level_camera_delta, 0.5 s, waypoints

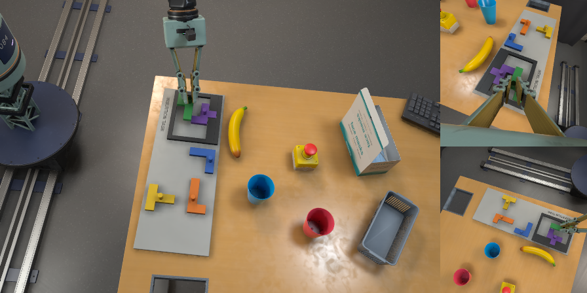R -21 989 704, 10 81 -57, -99 0 -17, 14. Camera 1057, 7 88 46, 100 -8 0

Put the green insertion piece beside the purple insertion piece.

R498506501500500500486
